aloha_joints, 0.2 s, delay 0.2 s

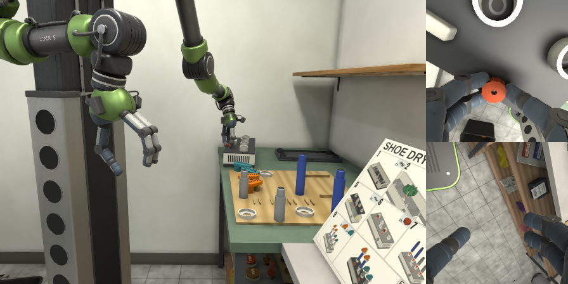R joints -1 -46 139 0 -111 1, 198 -218 240, 37 0 -93, 93 0 37, 60, tips 0 -39 145, 12 38 146, -12 38 146. L joints 89 22 53 26 -105 40, 136 662 94, 0 1 -100, 63 -78 -1, 15, tips 0 16 145, 12 -17 146, -12 -17 146. Torso joints 839. Base. Camera 520 -685 396, -32 92 -21, 94 33 1
[1.547, 0.379, 0.919, 0.447, -1.829, 0.696, 0.12, 0.000, 0.016, 0.145, 0.012, -0.017, 0.146, -0.012, -0.017, 0.146, -0.013, -0.799, 2.424, 0.005, -1.943, 0.014, 0.47, 0.000, -0.039, 0.145, 0.012, 0.038, 0.146, -0.012, 0.038, 0.146, 0.839, 0.000, 0.000, 0.000]

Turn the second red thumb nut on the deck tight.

[1.421, 0.454, 0.801, -0.124, -1.939, -0.187, 0.01, 0.000, 0.005, 0.141, 0.012, -0.010, 0.144, -0.012, -0.006, 0.143, -0.013, -0.798, 2.423, 0.005, -1.944, 0.014, 0.48, 0.000, -0.040, 0.145, 0.012, 0.037, 0.146, -0.012, 0.037, 0.146, 0.839, 0.000, 0.000, 0.000]
